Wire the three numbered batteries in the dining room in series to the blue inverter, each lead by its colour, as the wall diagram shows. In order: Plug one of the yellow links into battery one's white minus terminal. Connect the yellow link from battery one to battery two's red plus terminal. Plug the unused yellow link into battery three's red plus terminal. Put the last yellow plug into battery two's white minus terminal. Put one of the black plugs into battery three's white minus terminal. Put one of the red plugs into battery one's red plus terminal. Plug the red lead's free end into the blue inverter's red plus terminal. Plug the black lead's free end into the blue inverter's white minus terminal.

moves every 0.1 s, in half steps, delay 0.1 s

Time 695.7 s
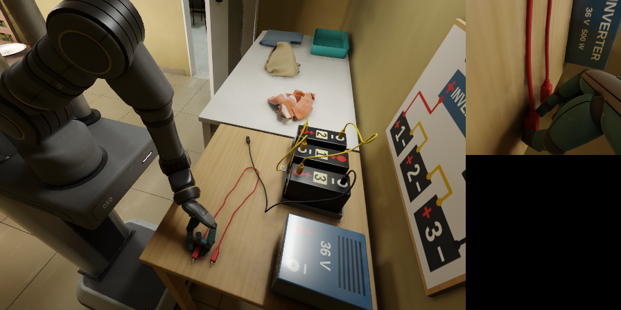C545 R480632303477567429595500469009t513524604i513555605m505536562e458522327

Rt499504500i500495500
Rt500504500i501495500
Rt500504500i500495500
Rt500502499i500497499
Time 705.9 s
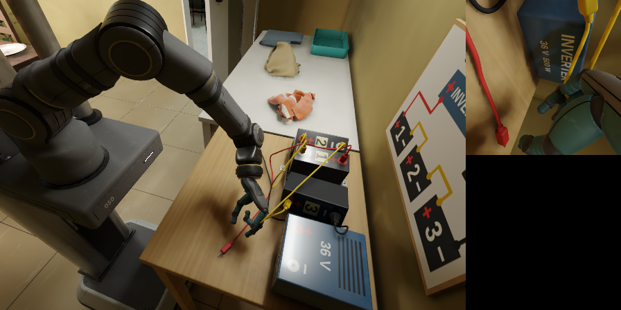C545 R505621312448566446571499430019t513517604i513561605m507536561e463527337

Rm499500500
Rm499501501
R490502493504504497500
R495496497507504495500m499501501
R501490503512504490500
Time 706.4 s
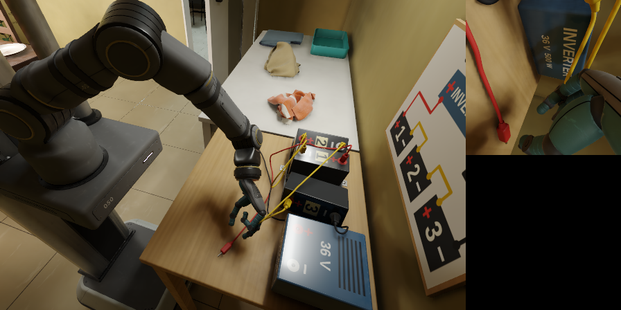C545 R505621312448567447571499430019t513517604i513561606m506536561e462527337

R506484510516502486500
R513480514518502483500i500498499
R518476517519502481500m500500501
R520476517519502481500i500500499
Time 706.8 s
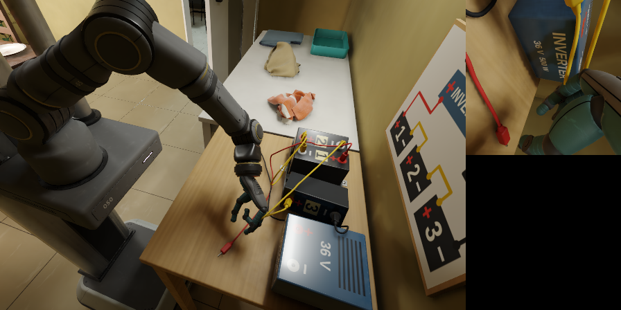C545 R507619314452573452571499429018t513517604i513559605m505536562e460524336

R518476517519502481500
R520474517519502481500i499501500
R523474521519500481500i499501501
R523474521518500483500i499502501
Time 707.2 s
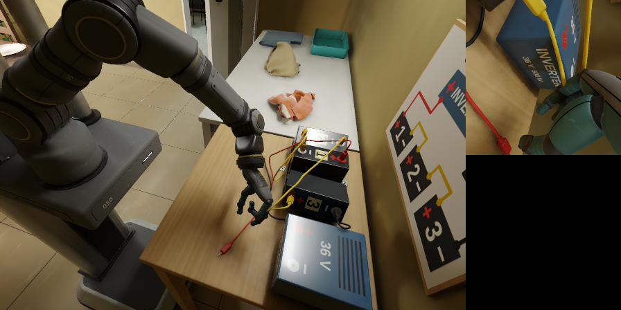C545 R511615317460582460570499429018t513517604i513559604m505536563e457519335

R522472518518502483500m500501500
R522474518519502481500
R524474519519502481500
R524476519520500479500
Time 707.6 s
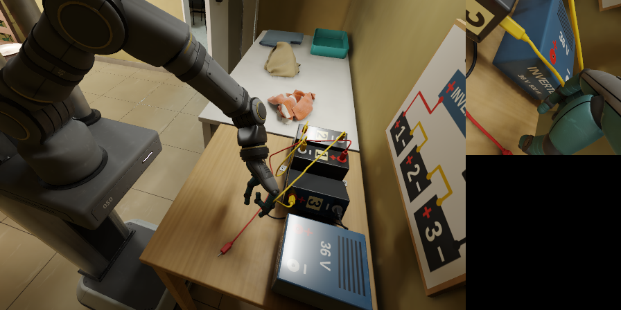C545 R515611321468589468570499429020t513517604i512561605m505537563e454516334

R525476520520500479500
R523478521522500480500
R523480521523500478500
R525482522523500478500m500500499
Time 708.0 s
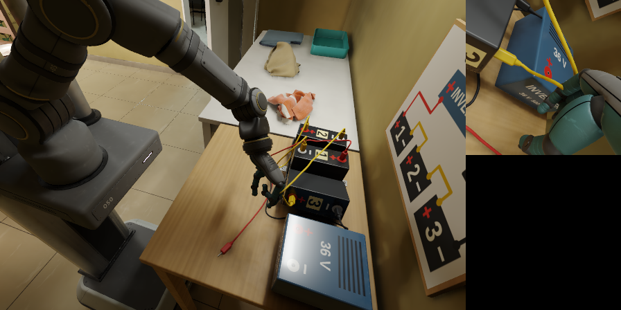C545 R519608325478595477570499429020t513517604i512562605m505537563e451513333

R526482523524500476500m500499499
R525480525521500477500i501500500
R525480525522500475500m500499500
R525478525521500477500
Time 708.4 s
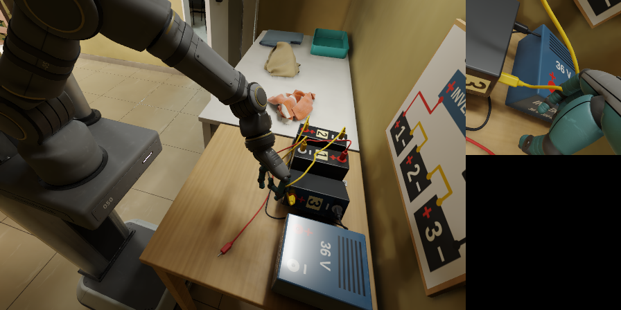C545 R524606330491599491570500429020t513517604i513562605m505536562e448510332

R525480525522500475500i500499500
R525480525521500477500
R525480525521500477500
R523482521519500481500
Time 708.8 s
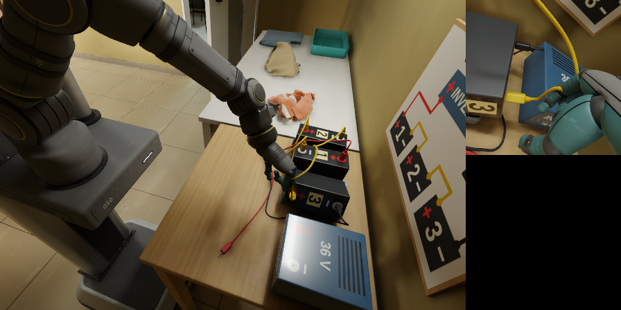C545 R528603334502600502570500428019t513517604i513562605m505536562e447509332

R518486517516500483500i500499500
R512490511511500488500
Rm500501500
hold
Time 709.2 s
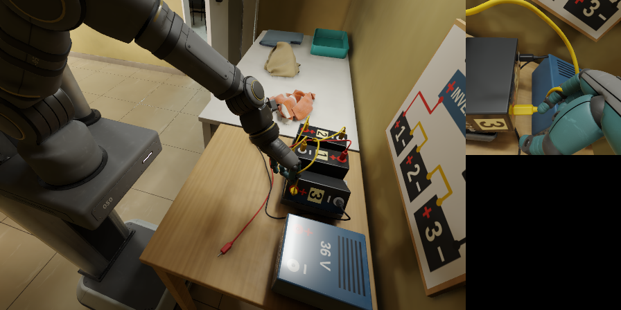C545 R532601337511599511570500428019t513517604i512561605m505536562e446508331

Rm500501501
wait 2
R502494501
R503490504i501499500
R503486506
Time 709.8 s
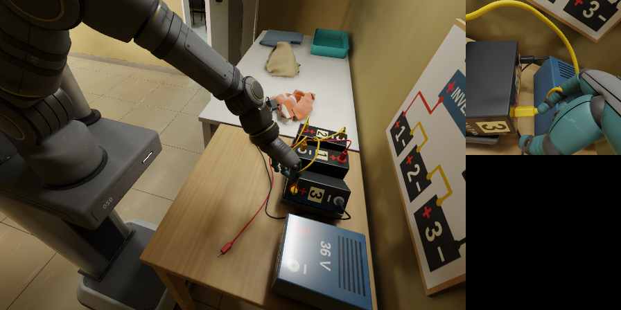C545 R532601337513598512570500428020t513517604i512561605m505537563e446508332

R502484508
R502482510
R502482510
R503482511m500499500
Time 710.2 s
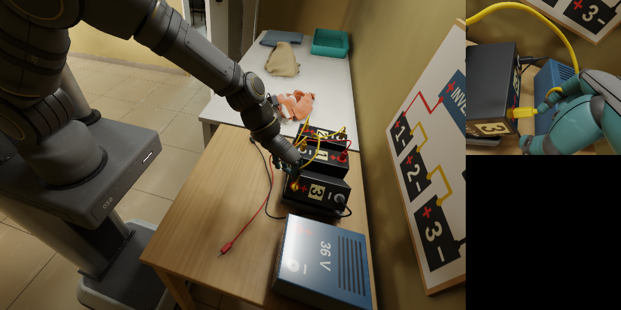C545 R533599339513598512570500428019t513517604i513561605m505537563e445508332

R503482511
R504482514
R504482514
R503482515
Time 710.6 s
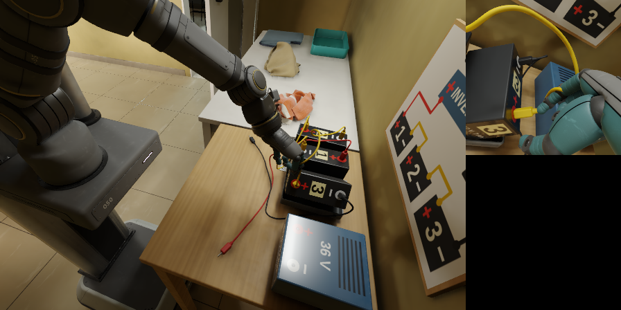C545 R533597341513598512570500428019t513517604i513561605m505536563e445507332

R503484515
R503486515i501501500
R504486514m499501499
R503488511
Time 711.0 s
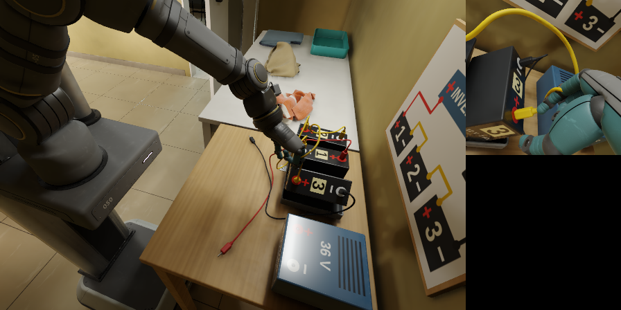C545 R534595343513598512570500428019t513517604i513561605m505536563e445507333

R504490509
R502494505i500501500m500500501
hold
Ri499501500
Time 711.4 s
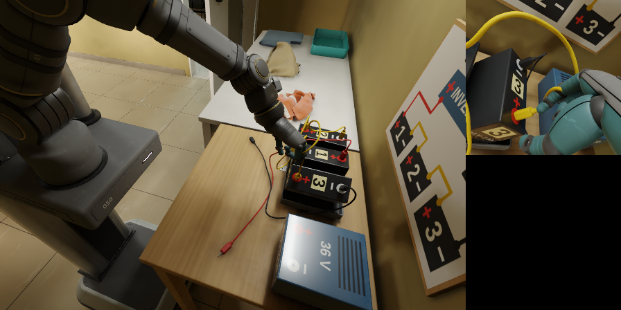C545 R535593345513598512570500428019t513517604i514561605m504537562e445507333

Rm501500500
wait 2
R501494503
R501492507
R504490514
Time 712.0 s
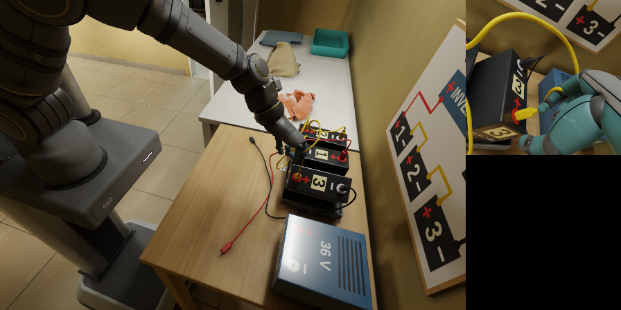C545 R535593345513598512570500428020t513517604i512562605m506537563e445507333

R505490516
R506490519
R505490521
R507490522i501500500
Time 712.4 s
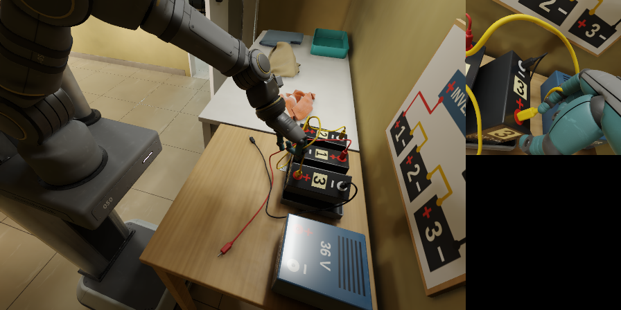C545 R536592349513598512570500428020t513517604i512562605m506537563e446508334

R506492523i501499500
R508494523
R506496523
R506498523
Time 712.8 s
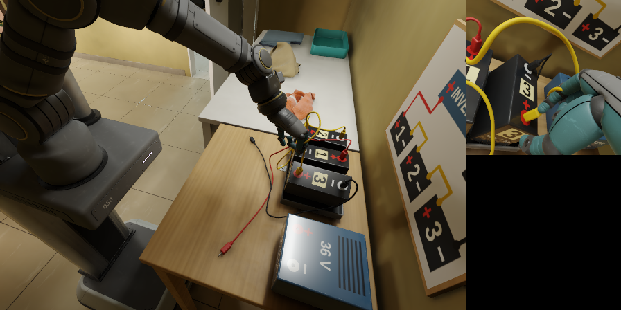C545 R537592352512598512570500428020t513517604i512562605m506537563e447508335

R506500523
R506502523
R507504522
R507506522
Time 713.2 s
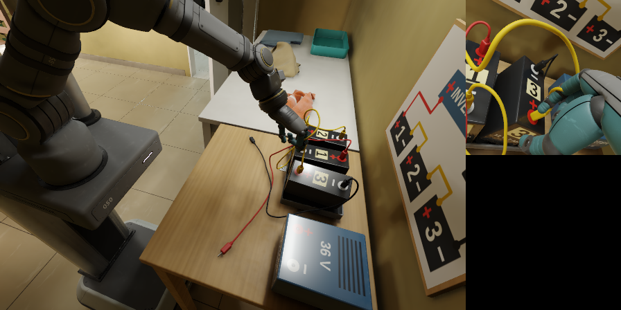C545 R538592355512598512569500428020t513517604i512562605m506537563e449510336

R505510521
R505510516i501498500
R503510511
hold
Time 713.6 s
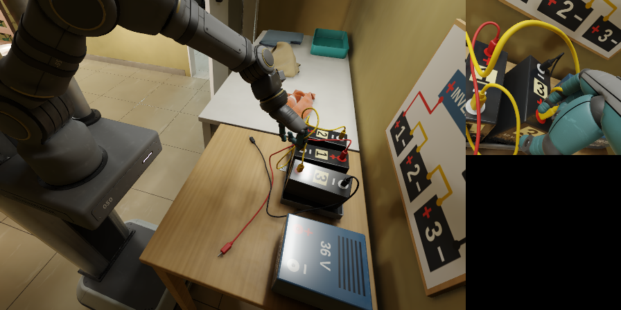C545 R539594358513598512569500428020t513517604i512562605m506537563e451511338

hold
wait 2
R499500497
R498500495i501497500
R498500487
